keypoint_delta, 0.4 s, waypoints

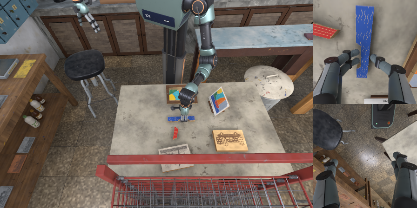R -450 542 968, 0 100 0, 85 0 -53, 126, tips 0 -75 146, 12 74 147, -12 74 147. L 131 935 524, 0 100 0, -2 0 100, 25, tips 0 22 145, 12 -21 146, -12 -20 146. Base. Camera 968, -4 83 56, 100 5 0

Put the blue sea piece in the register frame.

R500500501500500499500500499 L500507500500501504500501495t500501501i500500501m500499500 B500500500
